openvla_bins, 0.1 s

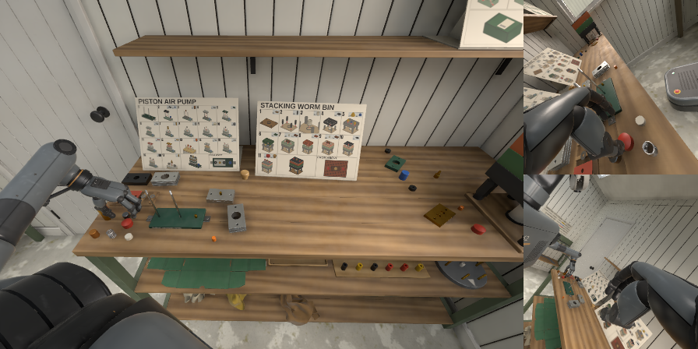R 333 73 178, -44 36 82, -63 -78 0, 24, tips 16 26 124, 25 67 124, 6 67 125, -13 40 66. L -440 123 678, 1 75 66, -99 9 -9, 50, tips 17 -14 123, 27 -80 125, 6 -80 124, -13 -40 67. Base. Head 30 42. Camera 613, 0 -74 -67

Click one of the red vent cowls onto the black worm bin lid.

128 128 128 128 128 128 64 128 128 128 128 128 128 128 128 128 128 128 128 124 135 136 128 128 128 123 128 126 128 128 131 128 128 131 128 128 128 128 128 128 128 128 128
